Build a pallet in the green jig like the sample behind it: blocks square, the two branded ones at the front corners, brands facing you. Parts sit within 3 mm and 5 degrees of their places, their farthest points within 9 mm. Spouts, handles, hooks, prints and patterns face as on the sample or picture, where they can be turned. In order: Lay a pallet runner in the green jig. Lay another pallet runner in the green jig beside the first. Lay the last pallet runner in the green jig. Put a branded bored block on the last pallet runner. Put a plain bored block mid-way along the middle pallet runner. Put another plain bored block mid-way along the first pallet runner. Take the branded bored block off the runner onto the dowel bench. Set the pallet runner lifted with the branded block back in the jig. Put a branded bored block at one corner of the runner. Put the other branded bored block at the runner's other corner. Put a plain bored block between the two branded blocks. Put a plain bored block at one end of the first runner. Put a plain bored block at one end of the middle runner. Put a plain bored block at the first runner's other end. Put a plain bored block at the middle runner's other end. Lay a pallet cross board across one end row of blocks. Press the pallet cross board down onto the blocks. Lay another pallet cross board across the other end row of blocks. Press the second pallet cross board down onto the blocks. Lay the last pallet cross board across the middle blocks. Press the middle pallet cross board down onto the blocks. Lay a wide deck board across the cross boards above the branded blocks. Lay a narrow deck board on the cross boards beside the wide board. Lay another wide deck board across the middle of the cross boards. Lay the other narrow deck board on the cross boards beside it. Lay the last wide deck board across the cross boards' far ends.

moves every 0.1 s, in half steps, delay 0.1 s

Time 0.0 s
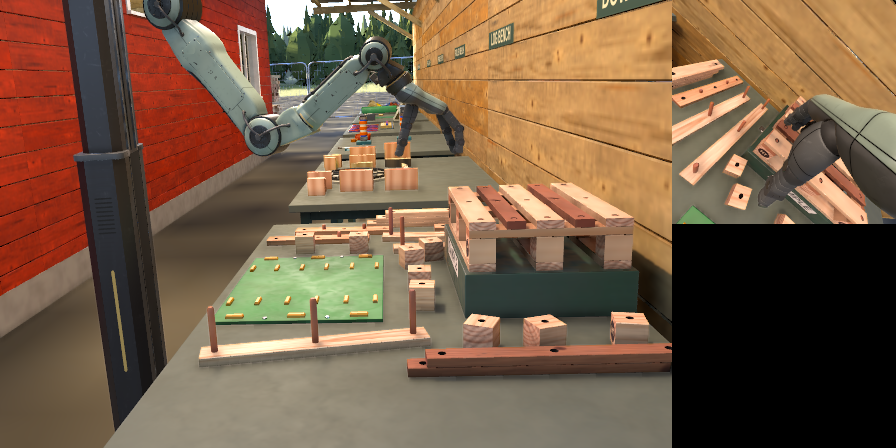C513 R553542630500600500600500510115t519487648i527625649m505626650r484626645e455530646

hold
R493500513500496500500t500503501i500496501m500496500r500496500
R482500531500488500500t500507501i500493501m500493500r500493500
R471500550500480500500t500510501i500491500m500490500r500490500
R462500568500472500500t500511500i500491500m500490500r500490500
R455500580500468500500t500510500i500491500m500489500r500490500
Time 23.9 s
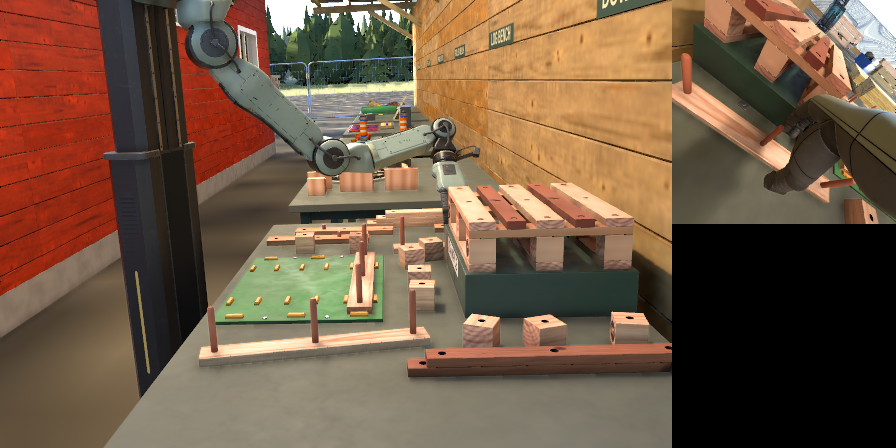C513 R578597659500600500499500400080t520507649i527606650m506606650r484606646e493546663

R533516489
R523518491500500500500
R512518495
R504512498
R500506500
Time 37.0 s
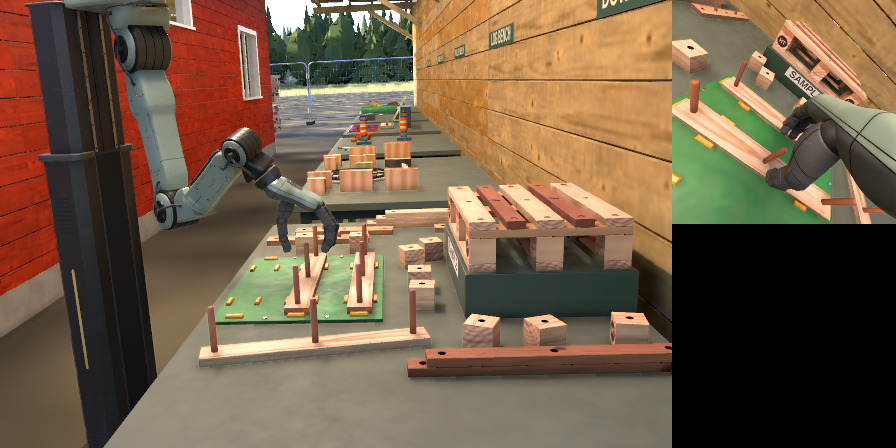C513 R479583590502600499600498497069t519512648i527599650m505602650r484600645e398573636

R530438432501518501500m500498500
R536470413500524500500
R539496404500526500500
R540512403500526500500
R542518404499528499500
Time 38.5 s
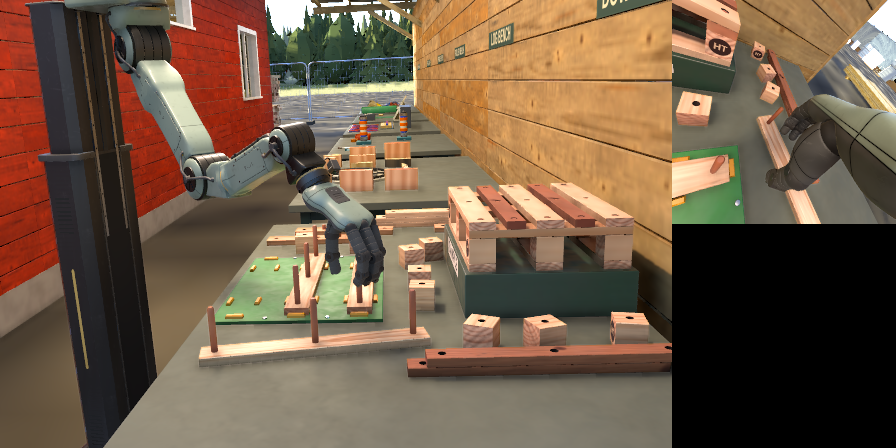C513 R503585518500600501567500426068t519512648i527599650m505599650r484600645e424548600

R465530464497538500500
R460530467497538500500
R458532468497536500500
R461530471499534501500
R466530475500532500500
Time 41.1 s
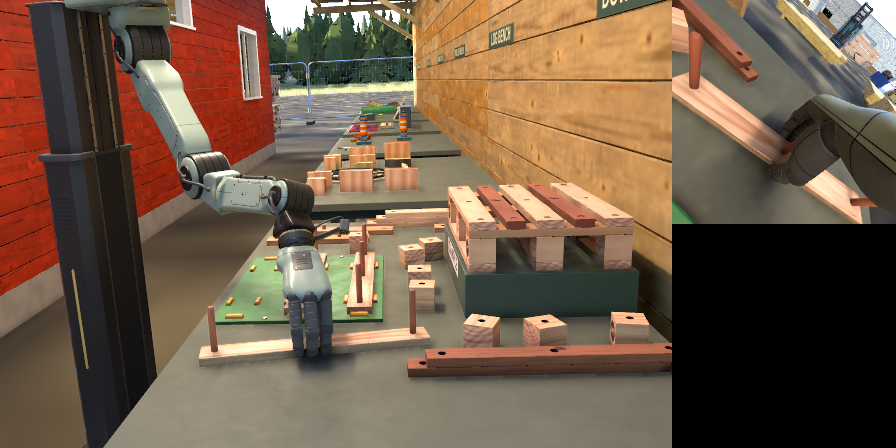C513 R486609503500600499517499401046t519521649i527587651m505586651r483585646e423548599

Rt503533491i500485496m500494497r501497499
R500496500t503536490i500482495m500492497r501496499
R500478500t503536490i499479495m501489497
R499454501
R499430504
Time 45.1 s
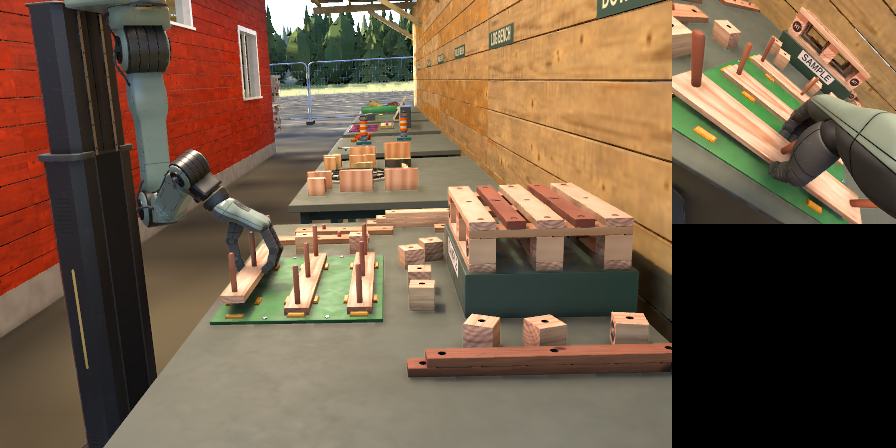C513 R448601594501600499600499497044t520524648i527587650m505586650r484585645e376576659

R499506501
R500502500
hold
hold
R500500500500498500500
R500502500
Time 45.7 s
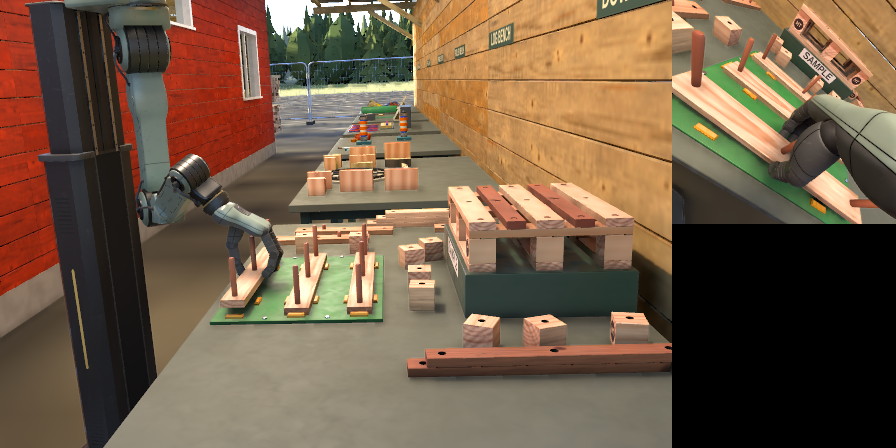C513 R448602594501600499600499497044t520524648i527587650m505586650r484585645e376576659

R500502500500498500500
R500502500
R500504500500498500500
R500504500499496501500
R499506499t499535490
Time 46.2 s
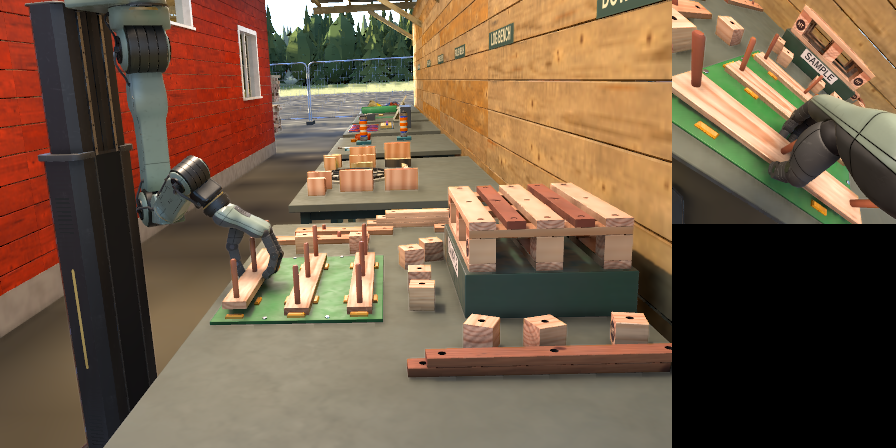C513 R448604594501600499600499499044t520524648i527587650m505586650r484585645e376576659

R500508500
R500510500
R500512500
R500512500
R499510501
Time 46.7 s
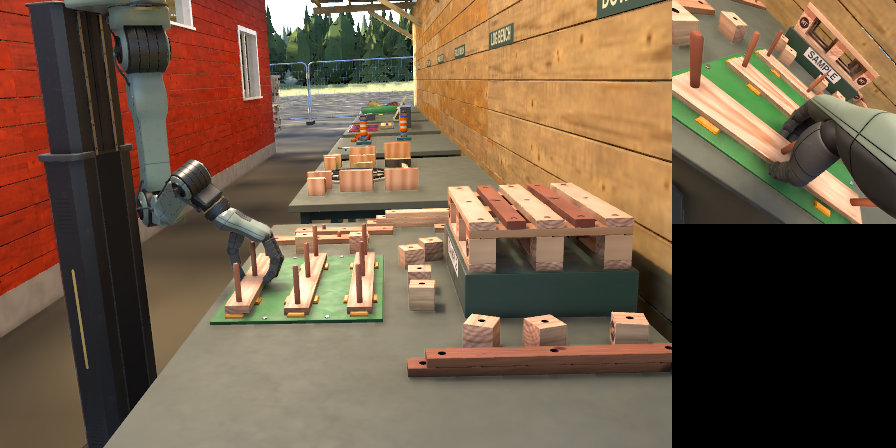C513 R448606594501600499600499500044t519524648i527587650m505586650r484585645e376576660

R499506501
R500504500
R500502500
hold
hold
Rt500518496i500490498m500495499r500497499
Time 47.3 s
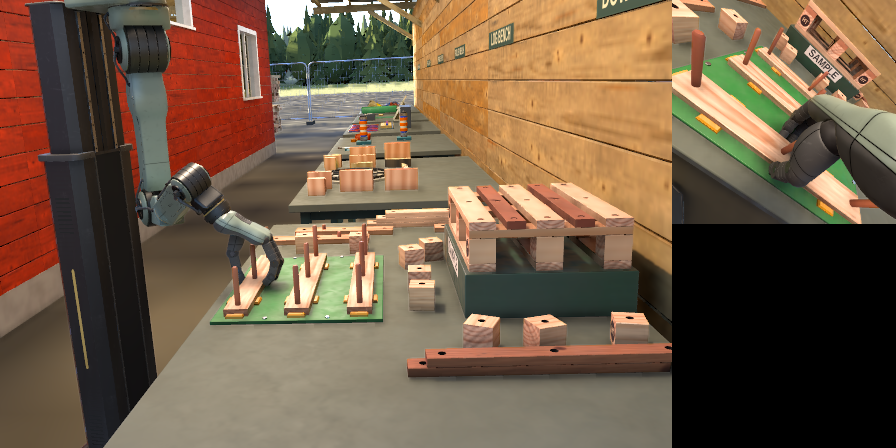C513 R447607594500600499600500500044t519524648i527587650m505586650r484585645e376576660

R500500500t500501500i500499500m500499500r500499500
Rt500499500i500501500m500501500r500501500
R500498500
R500494500t499500500i500501500m500501500r500502500
R500488500i500501500m500501500
R500472500t500496500i500505500m500505500r500505500
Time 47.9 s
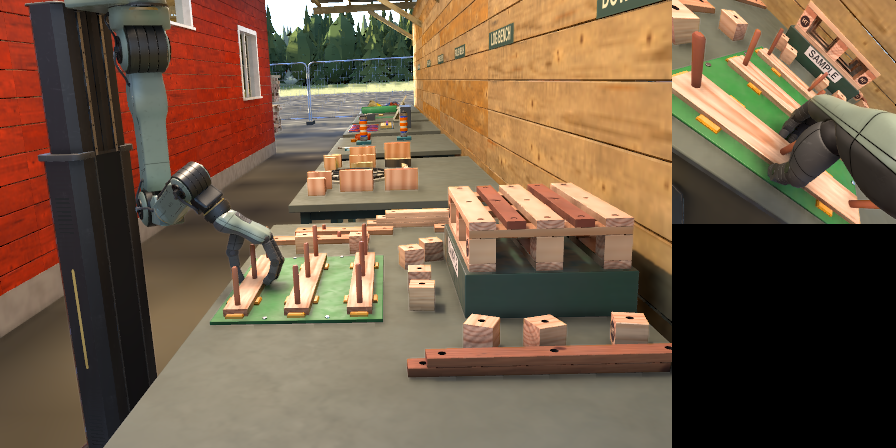C513 R447606594500600499600500500049t519521649i527590650m505588650r483587646e376576660

R501456501t500493500i500508500m500508500r500509500
R506436506t500491500i500510500m500510500r500511500
R513424512t500495500i500506500r500508500
R527424529i500502500
R542432546503502500500
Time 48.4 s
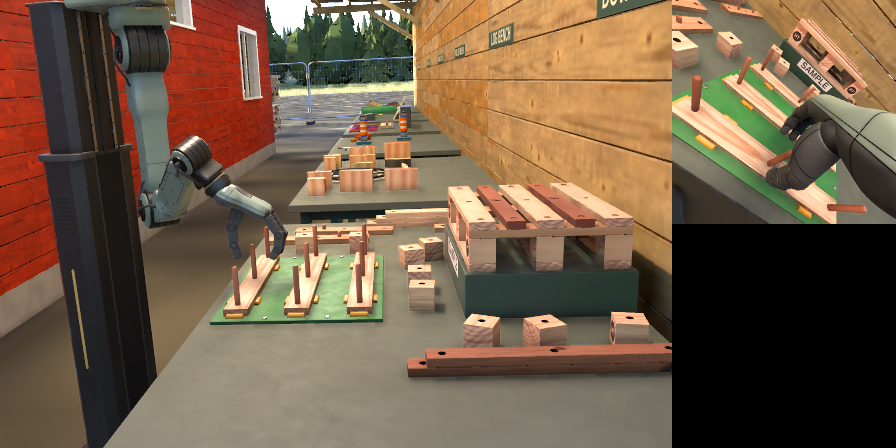C513 R451589597500600498600500500068t519513649i527600650m505599650r483599646e379576654

R554452560
R562472568500502500500
R567486572500502500500
R567494572501502499500
R567500572
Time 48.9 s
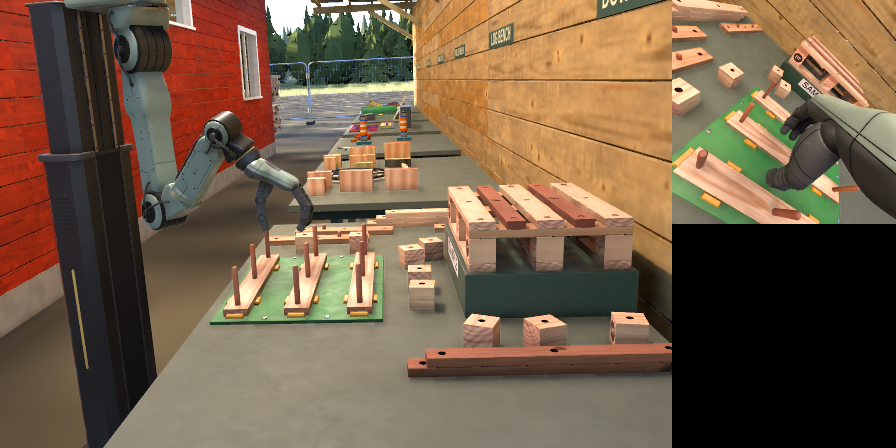C513 R468581616500600499600500498068t519513649i527600650m505599650r483599646e383576652

R567500572501502499500
R569500572
R568502574501502499500
R568502574
R567502572501502499500
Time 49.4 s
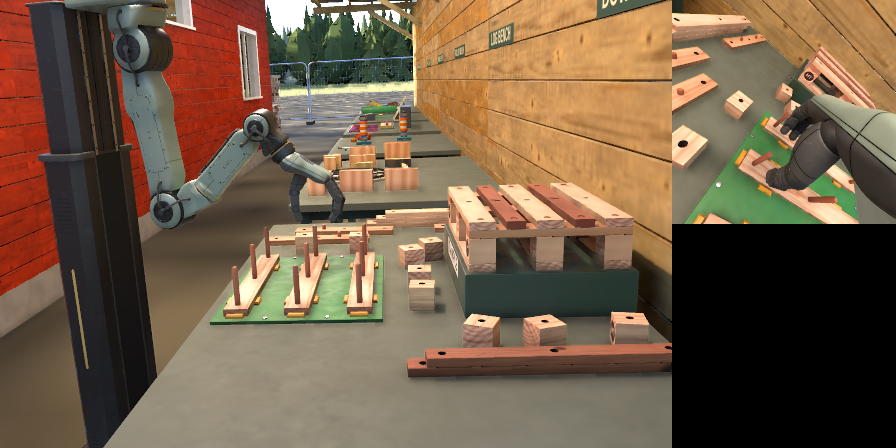C513 R486581636499600499600501496068t519513649i527600650m505599650r483599646e391575651

R567502572
R567504572503502497500
R568512571
R564522567501502499500
R551534554
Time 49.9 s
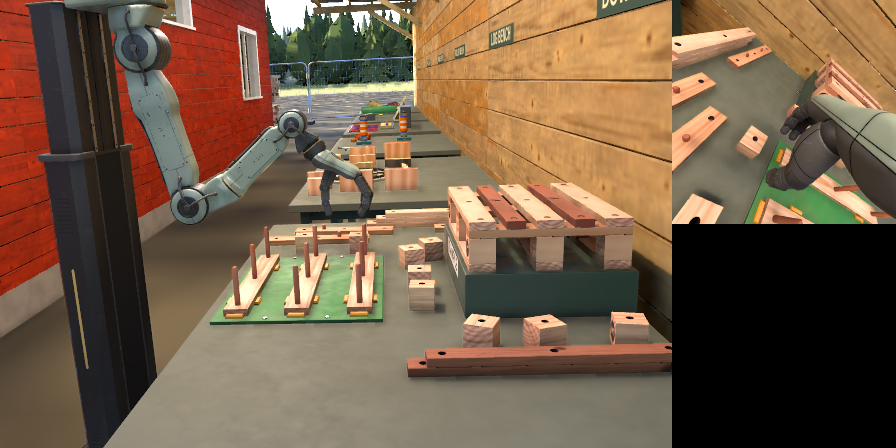C513 R505583657499600500600501493068t519513649i527600650m505599650r483599646e403573654

R536542537
R519542518
R506534506
R500524500
R500512500
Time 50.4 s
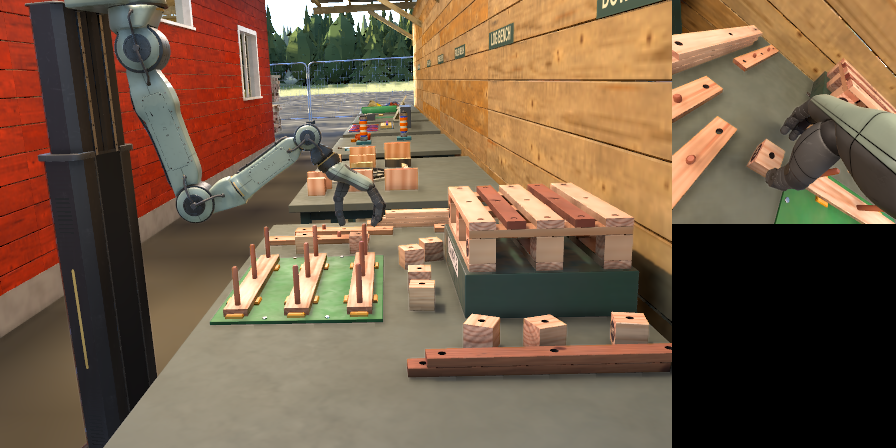C513 R510593662500600500600500493068t519513649i527600650m505599650r483599646e403573656

R501506499
hold
hold
hold
hold
R497514500
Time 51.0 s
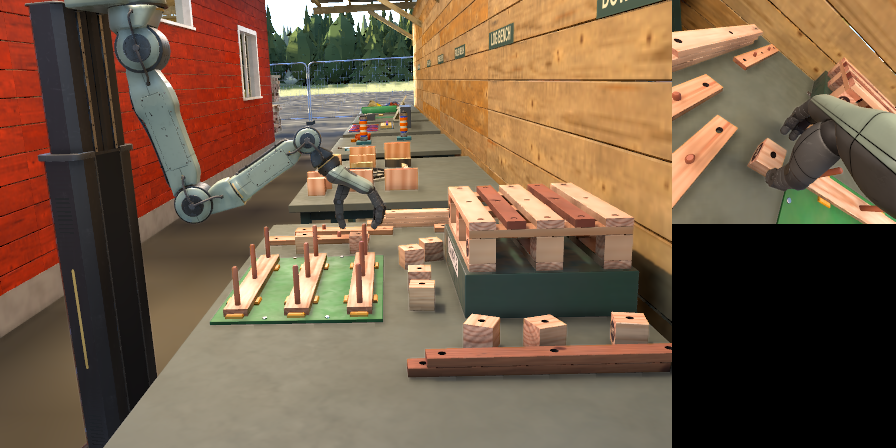C513 R510593662500600500600500493068t519513649i527600650m505599650r483599646e402573656

R497528500
R499538499
R499540499t500503500i500499500m500498500r500498500
R500534500t500506500i500495500m500494500r500495500
R500522500t500509500i500492500m500491500r500492500
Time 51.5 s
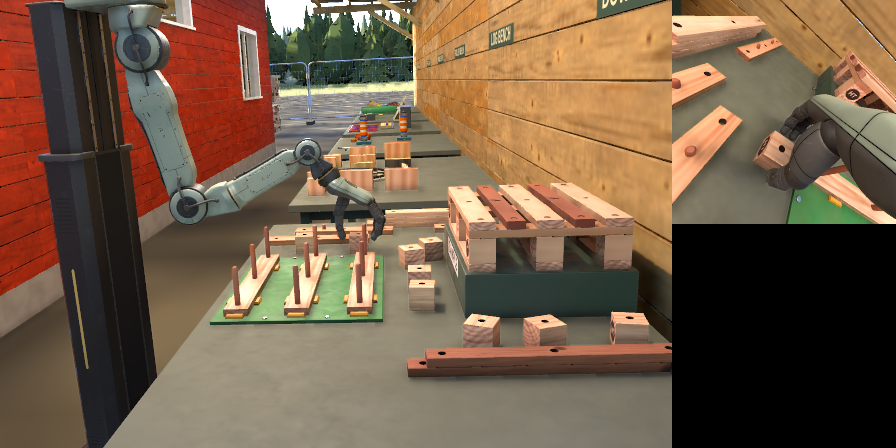C513 R510603662500600500600500493063t519515649i527598650m505597650r483597646e398574655

R500512500t500511500i500490500m500490500r500490500
R500506500t500511500i500489500m500490500r500489500
Rt500510500i500489500m500490500r500489500
Rt500504499i500497499m501498499r500496500
Rt501518496i500491498m501495498
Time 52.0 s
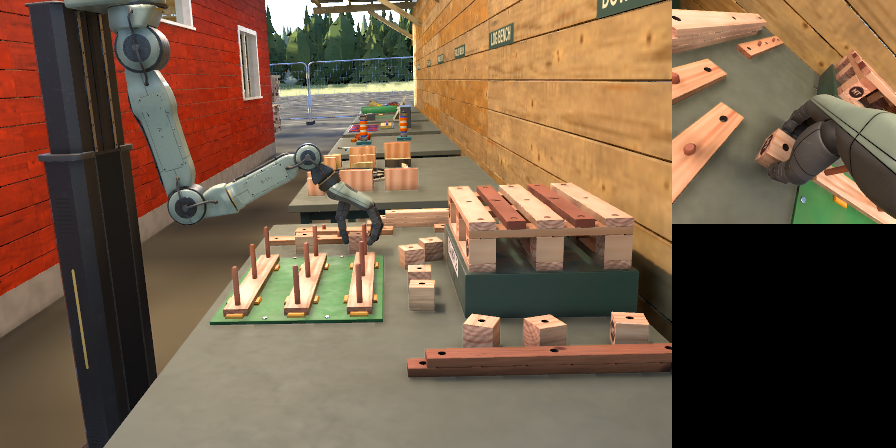C513 R510604662500600500600500493046t519522649i527588651m505587651r483582646e398574655

Rt503532491i500484496m501492497
Rt503535489i500481495m500490496
Rt503536489i499478494m500487496r500499500
R500488500m500486496r500497500
R500466500t503534490
R497440497
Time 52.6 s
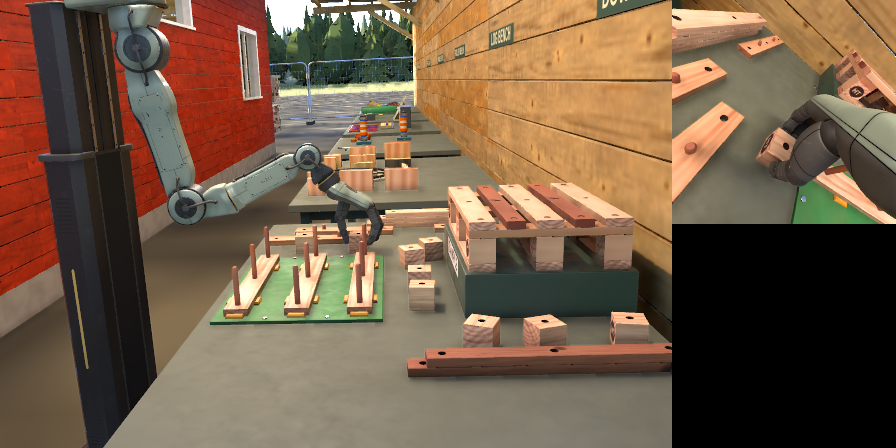C513 R510603662500600500600500493044t520526648i527588650m505588650r483581646e399574655

R493420493
R484412482
R471412467
R457424450
R442444433
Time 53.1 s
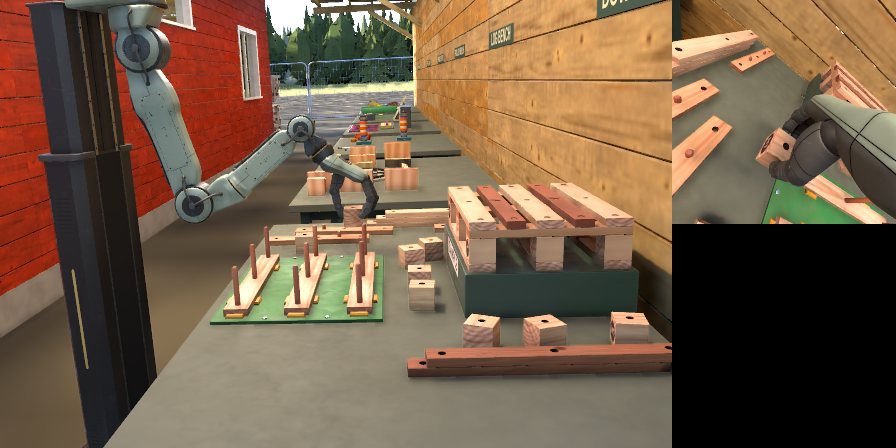C513 R505581656501600500600499493044t520525648i527588650m505588650r483580646e403573654

R431466425500502503500
R429482421
R428494419
R426498418
R426498418
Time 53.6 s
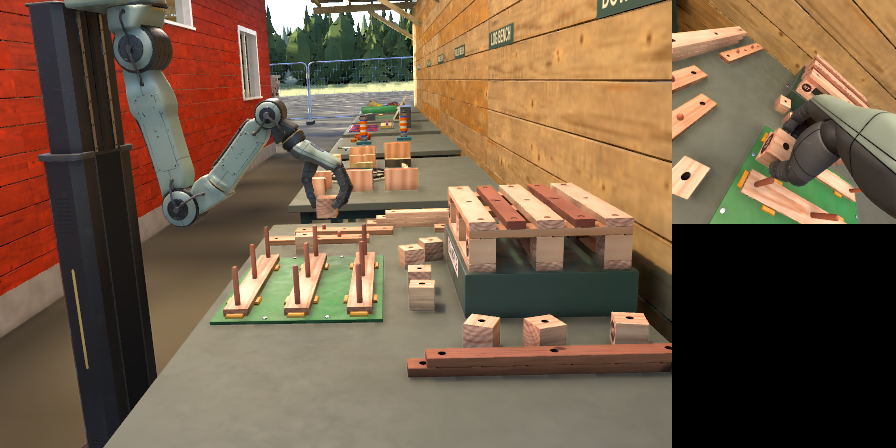C513 R486574635500600501600500492044t520525648i527588650m505588650r483580646e393575650

R426498418
R428498419
R429498421
R431500422
R431500422
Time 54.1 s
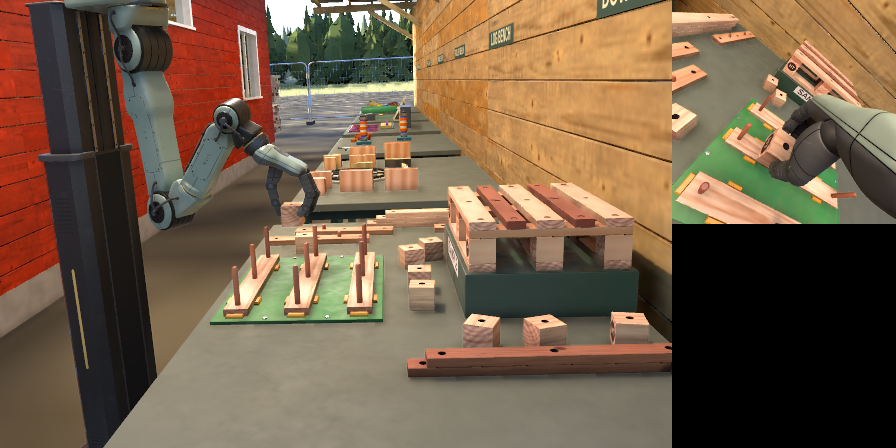C513 R466573613501600501600499492044t520525648i527588650m505588650r483580646e386576648

R432500426
R439502433
R452504446
R465508461
R478510474
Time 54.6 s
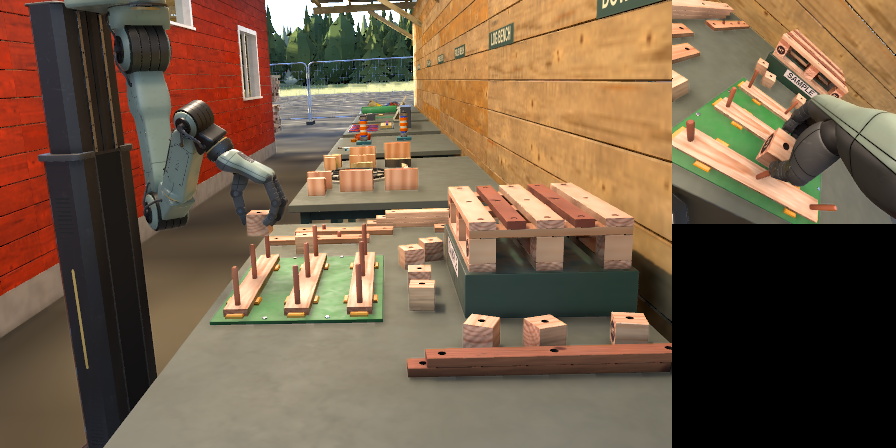C513 R450574596501600501600500493044t520525648i527588650m505588650r483580646e385575645

R487506485
R493502493
R497502497
hold
hold
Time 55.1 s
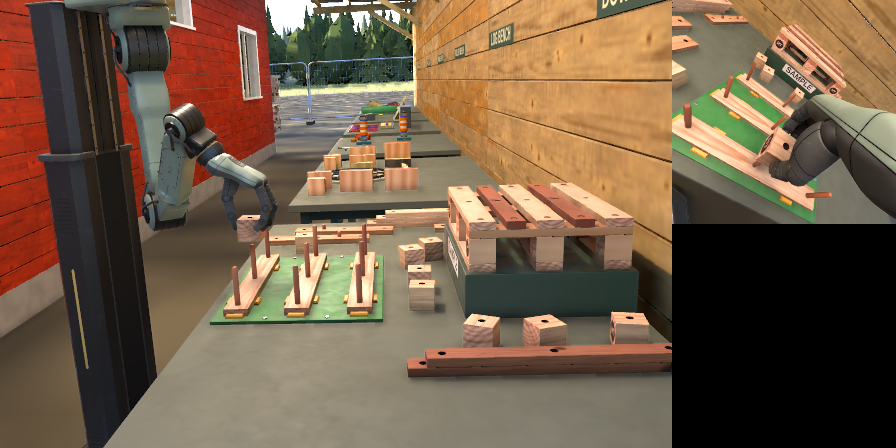C513 R447575593500600500600500492044t520525648i527588650m505588650r483580646e385575645

R500504500
R500510500500498500500
R500512500
R500512500
R500512500
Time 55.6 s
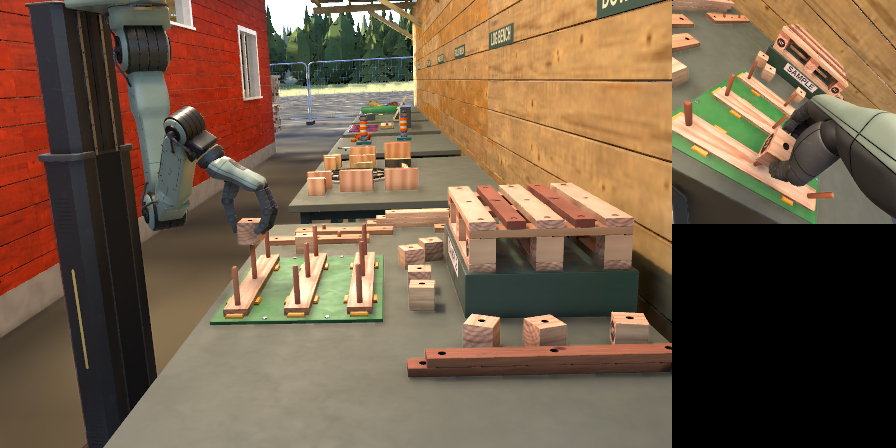C513 R447577592500600500600500493044t520525648i527588650m505588650r483580646e384576646

R499514501
R499516501
R500518500
R500518500500498500500
R500518500
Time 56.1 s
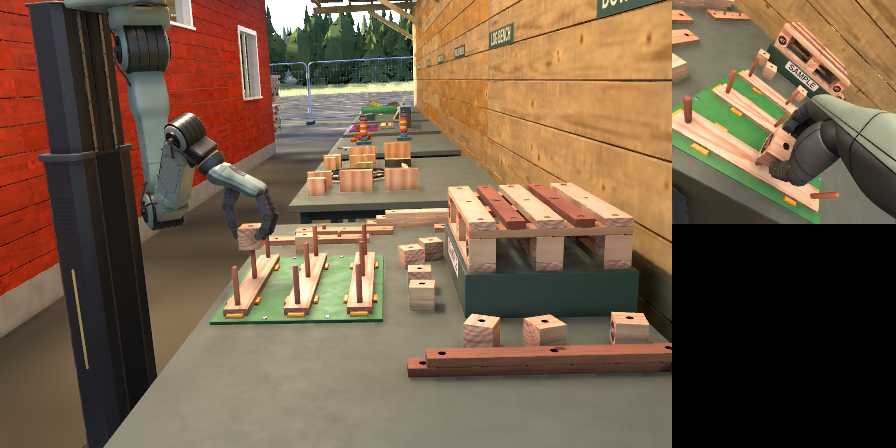C513 R447581593500600500600500493044t520525648i527588650m505588650r483580646e383576648

hold
hold
hold
R499514501
R499522501
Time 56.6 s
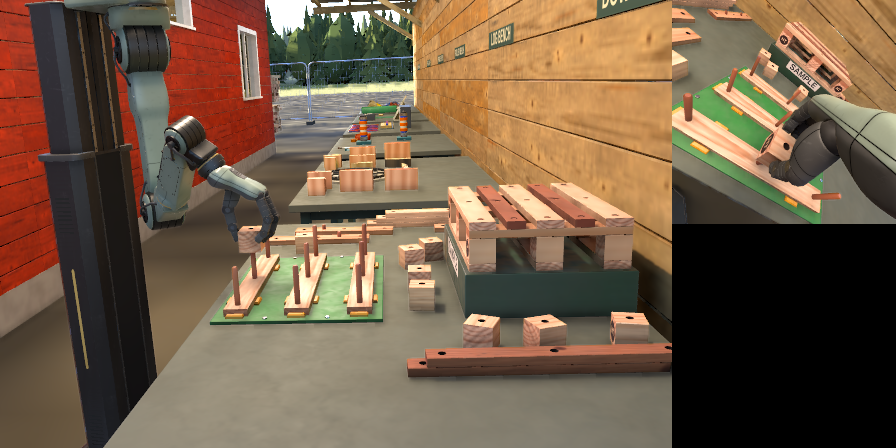C513 R447582593500600500600500494044t520525648i527588650m505588650r483580646e382576649

R500532500t502534490i500478495
R500538500
R500546500
R499552501
R499556501
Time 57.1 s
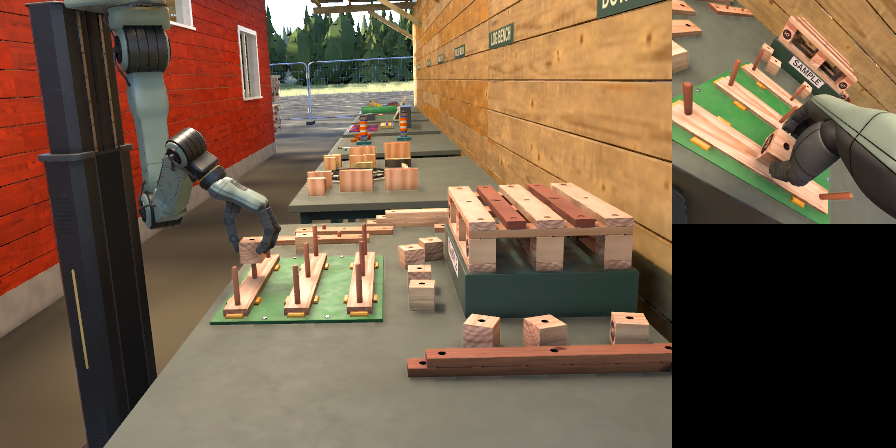C513 R447590593500600500600500494044t519525648i527588650m505588650r483580646e379576654

R500554500
R500548500
R500536500
R499526501
R499518501
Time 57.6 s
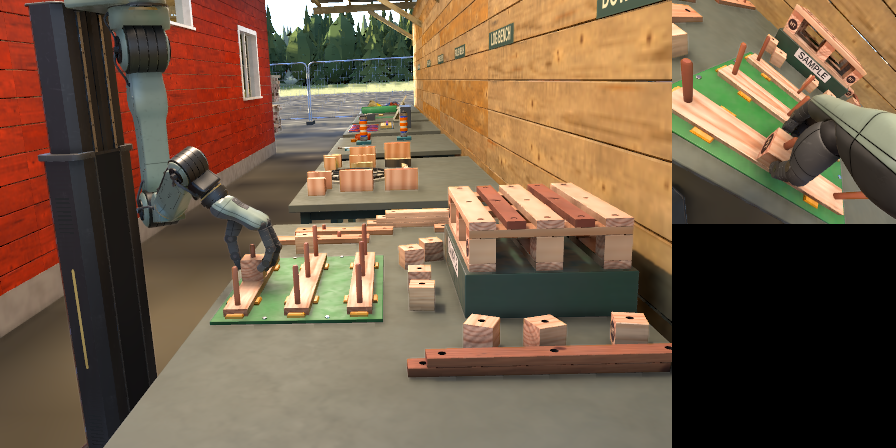C513 R447599593500600500600500494044t519525648i527588650m505588650r483580646e377576658

R500516500
hold
Rt504535490m501487497
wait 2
R499510501
R499504501
R500498500
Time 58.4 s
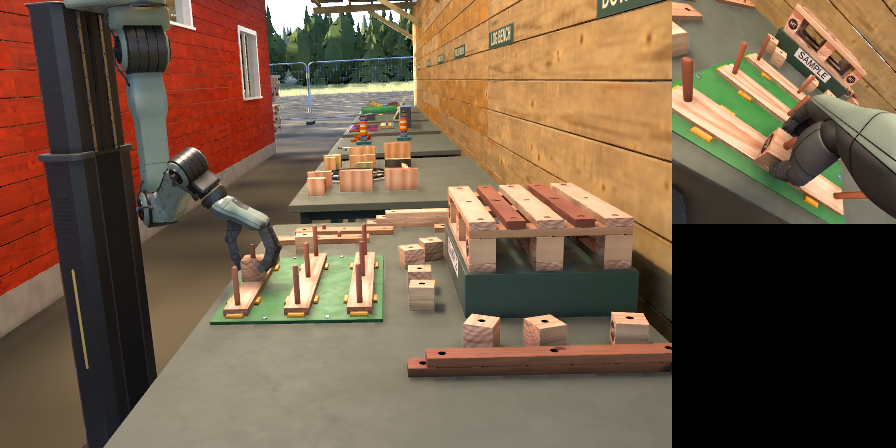C513 R447599592500600500600500494044t519526648i527588650m505588650r483580646e377576658

R500492500
R499486501
R499480501500502500500
R500480500500506500500
R501482499500508500500
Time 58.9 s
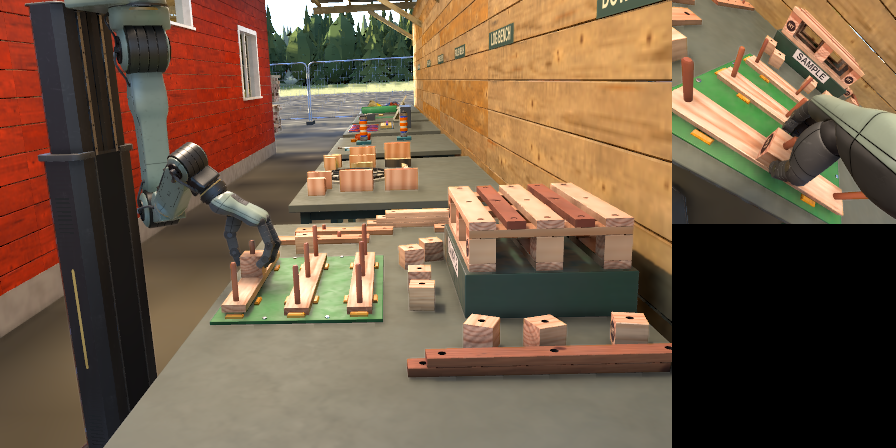C513 R447595593500600500600500492044t520526649i527588650m505588650r483580646e378576657

R500482500500510500500
R500486500500512500500
R500492500500508500500
R501496501500504500500
hold
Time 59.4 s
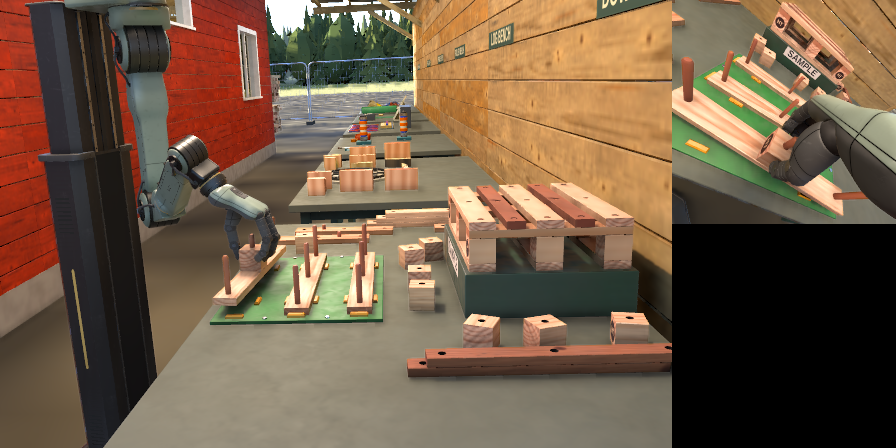C513 R447592593500600500599500484044t520526649i527588650m505588650r483580646e378576657

hold
hold
R499476501
R500450500
R503428497499502499500
R507414498499506499500
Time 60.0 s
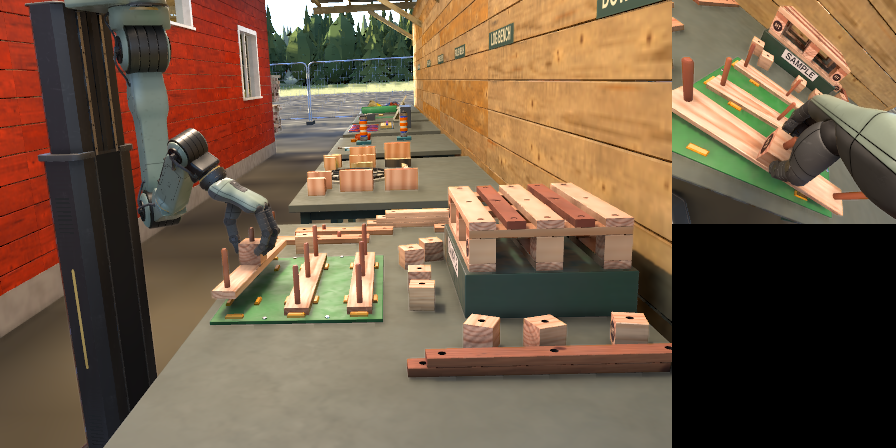C513 R447585593500600500599500484044t520526649i527588650m505588650r483580646e380576652

R520406500500512497500
R537410499499520496500
R554438499500528497500
R565468499501534501500
R569492497503536503500
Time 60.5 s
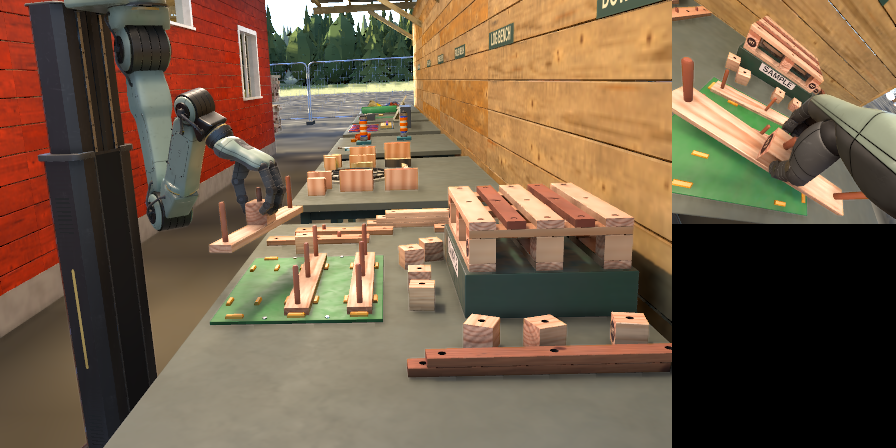C513 R457564592502600499594498465044t520526649i527588650m505588650r483580646e392574640

R569504497501538501500
R568510496501538501500
R565512499500536500500
R561512500499536499500
R554512505499536499500
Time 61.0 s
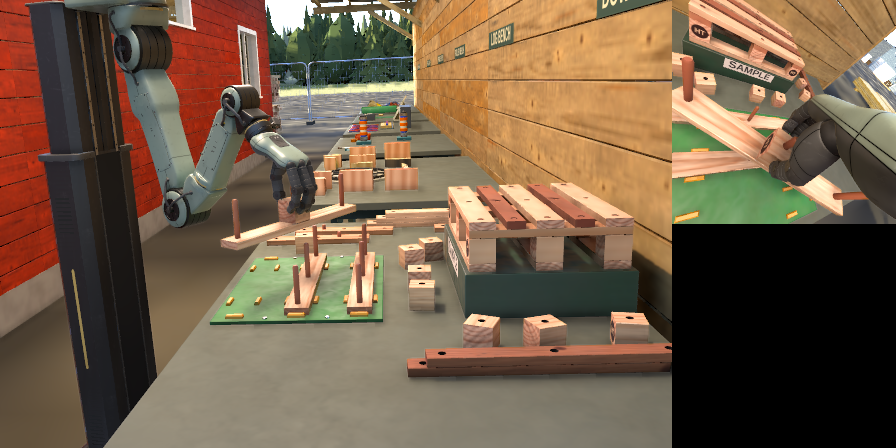C513 R476566592499600500575501434044t520526649i527588650m505588650r483580646e403572640

R547512509499536499500
R540512513499536499500
R532510519500536500500
R526510522500536500500
R520510525499536499500
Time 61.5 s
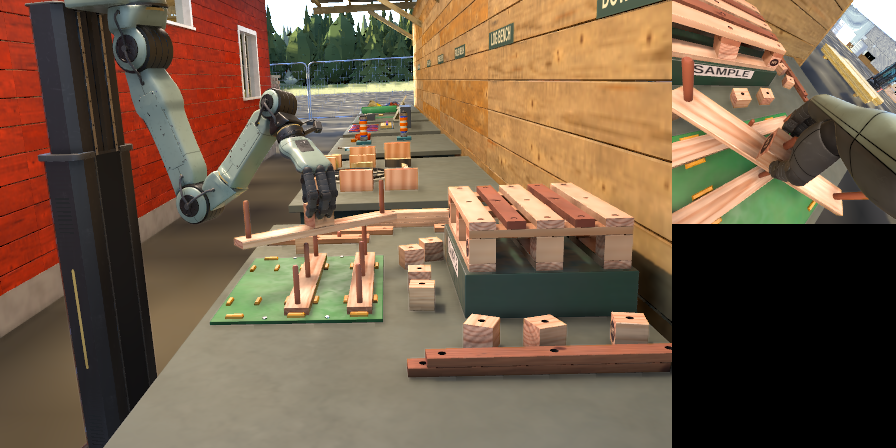C513 R487569595500600500547500412044t520526649i527588650m505588650r483580646e411570643

R518512528499536499500
R516514529499536496500
R515518531499536496500
R515534531499536496500
R515552528499534496500
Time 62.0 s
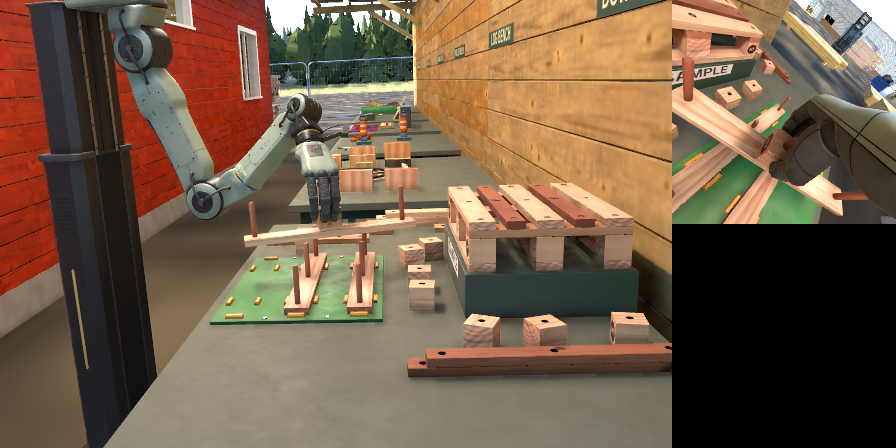C513 R492574603502600498513498401044t520526649i527588650m505588650r483580646e415569648

R510562521501526499500
R506564511503518503500
R503554506504510504500
R501542501
R500528500501500501500t502535490m500486496
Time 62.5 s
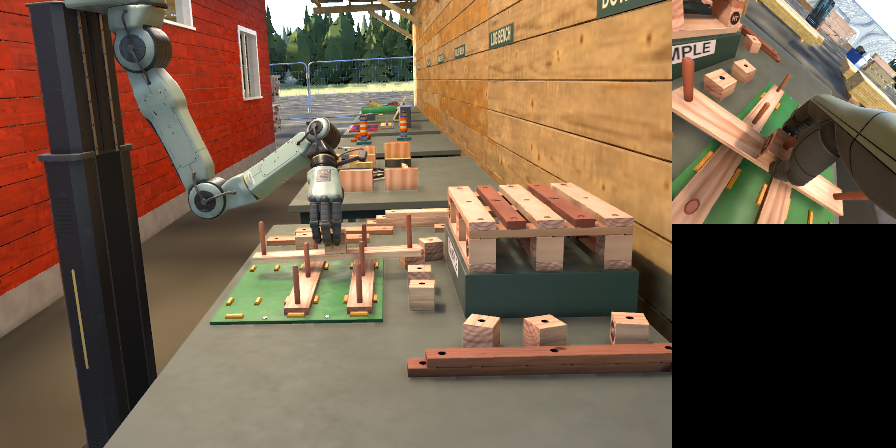C513 R494591607501600499494499400044t520526649i527588650m505588650r483580646e414570650

R499516499501500501500
R499506499
R500502500
R500500500500502500500
R500500500
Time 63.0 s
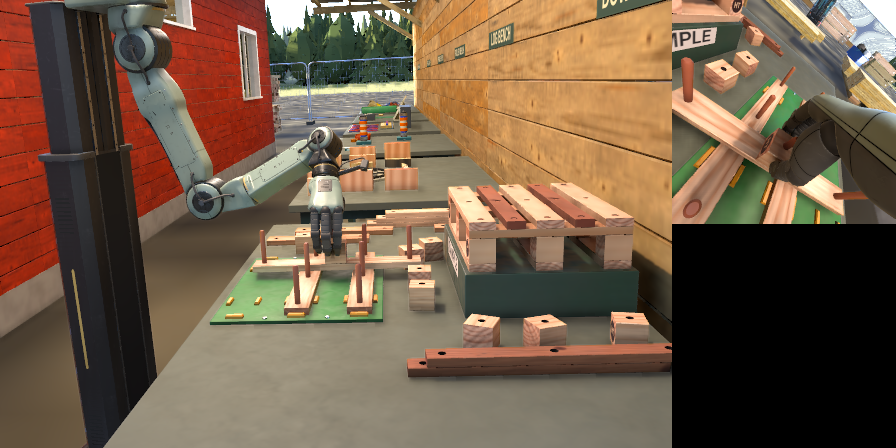C513 R494594607500600500494500400044t519525649i527588650m505588650r483580646e413570650

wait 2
R500500500t501518496i500489498m500493498
Rt499500500i500499500m500499500
Rt500499500i500501500m500501500r500501500
hold
Rt500501500i500501500m500501500r500502500
Rt500500499i500501500m500501500r500502500
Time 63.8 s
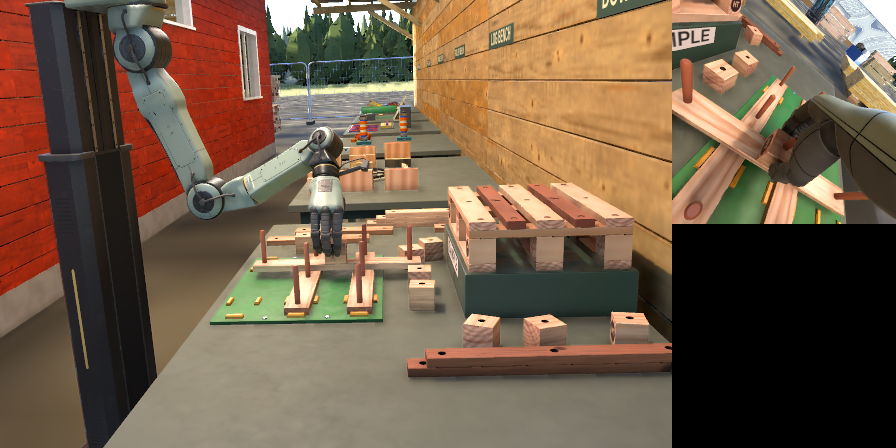C513 R494595607500600500493500400049t519523649i527590650m505590651r483582646e413570650

Rt500496500i500505500m500505500r500505500
Rt500491500i500508500m500508500r500511500
Rt501490500i500509500m500509499r500514500
Rt501494500m500505499r500513500
Ri500501500
hold
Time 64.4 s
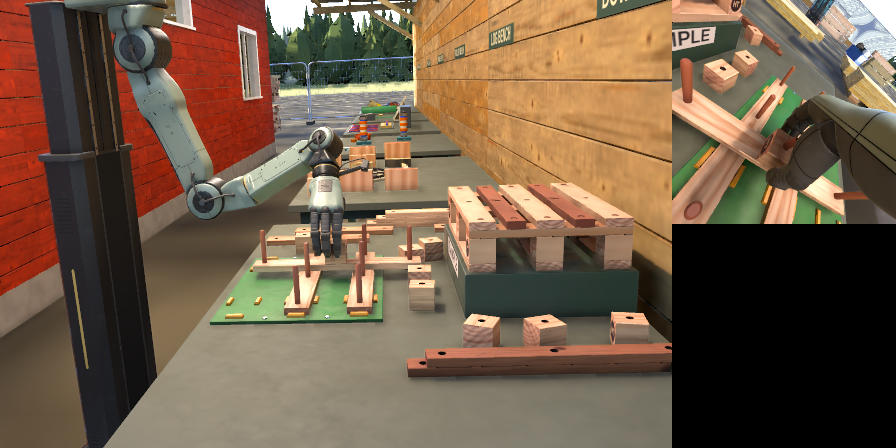C513 R494595607500600500493500400068t520513649i527600650m505600650r483599646e413570650

hold
hold
R500498500
R500492500
R500480500500498500500
R500462500499498499500
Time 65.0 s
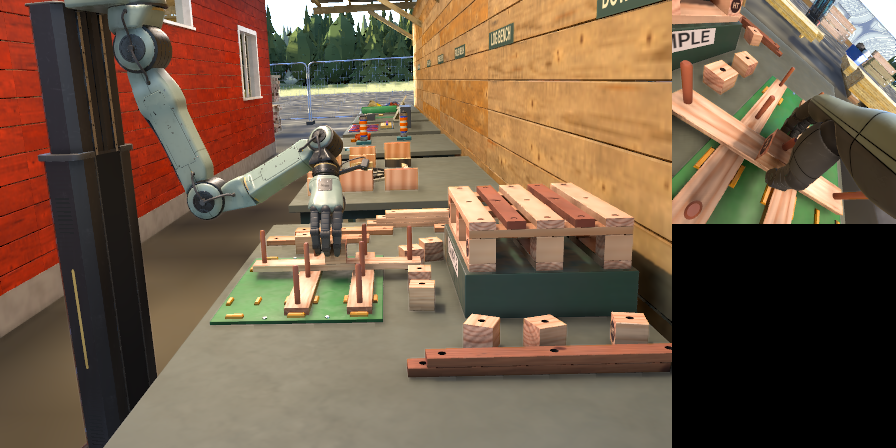C513 R494592607500600500494500400068t520512649i527599650m505600650r483600646e414570649

R504444499497492497500
R514430491497484497500
R525438483499476499500t500503500i500497500m500497500r500497500
R533464477503470503500t500507500m500498500
R539488474501466504500t500502500i500499500r500499500
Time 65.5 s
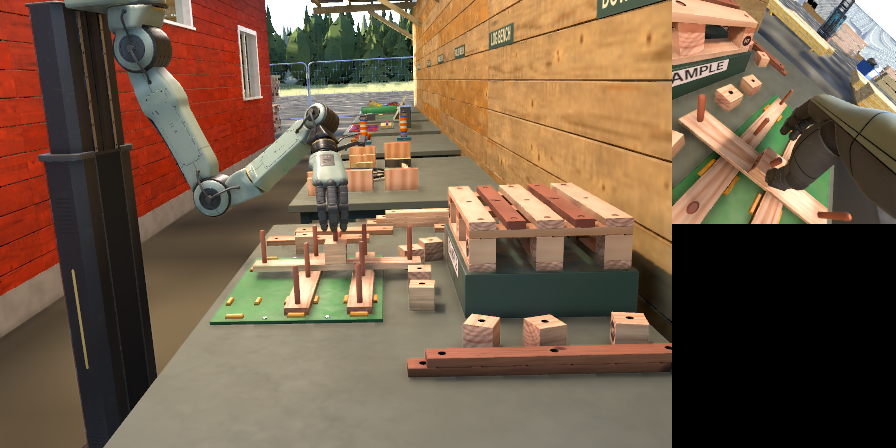C513 R499578604501600499512499401063t520515649i527597650m505598650r483598646e420567647

R540504472500464503500t500502500i500498500m500499500r500499500
R539510474501464501500t500499500i500499500
R538512475501466499500
R538514475500464497500
R538514475499464499500m500499500
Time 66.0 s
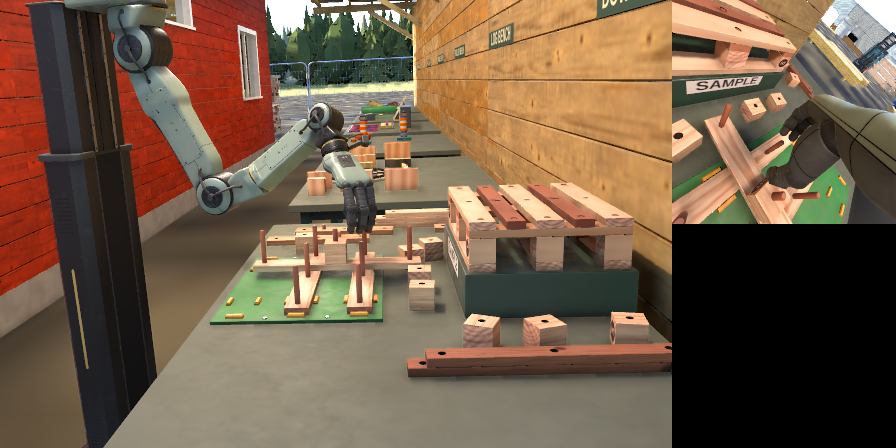C513 R510580596500600500545500411061t520516649i527596650m505597650r483597646e422566642

R538514475499464499500
R538514475500464497500
R536514477501464499500
R538514475500466500500
R538514475499466499500
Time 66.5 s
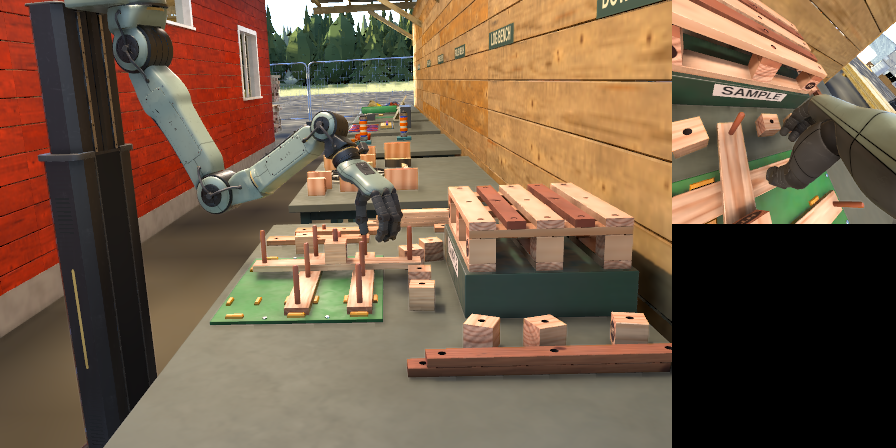C513 R521583589499600500573501431061t520516649i527596650m505596650r483597646e425563636

R538514475500464497500
R538514475501464499500
R538514475501464499500
R538516475500464497500
R538516475501464499500
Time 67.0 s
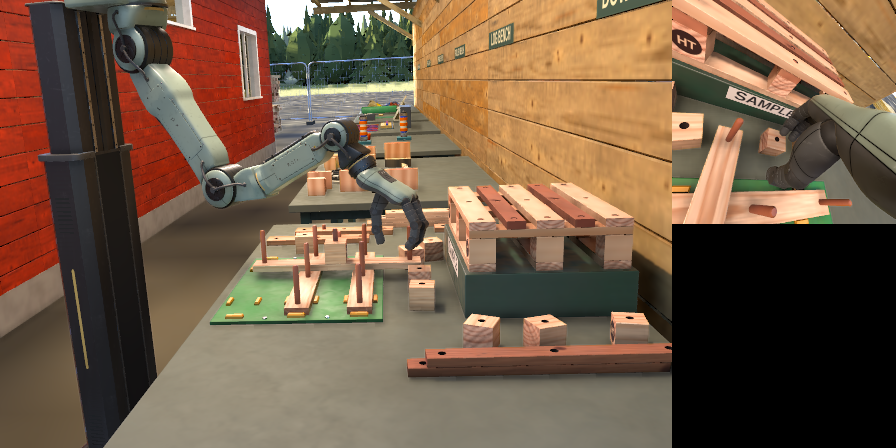C513 R531587582499600500592500461061t520516649i527596650m505596650r483597646e430558628

R535516478500468500500
R529516481499472499500
R522518485500478497500
R515520490501484499500
R510518496501490499500
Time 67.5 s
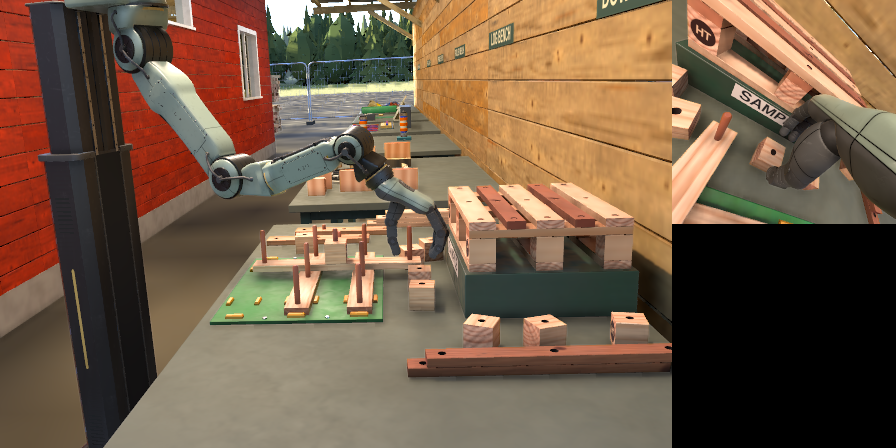C513 R539592577499600500599501485061t520516649i527596650m505596650r483597646e436551620

R507512496
R501508499500498500500
R500504500
hold
hold
R500514500500498500500
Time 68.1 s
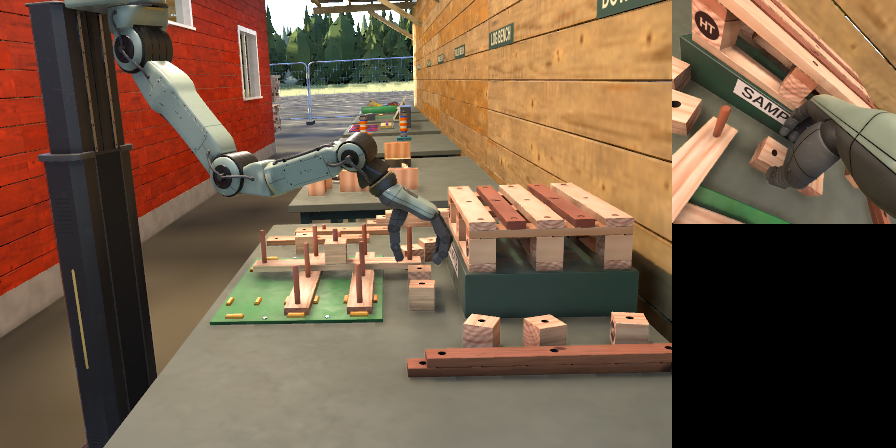C513 R540594577500600500599500487061t520516649i527596650m505596650r483597646e437551620

R500528500499496499500
R499536501
R500538500
R500532500
R500522500t500502500i500498500m500498500r500498500
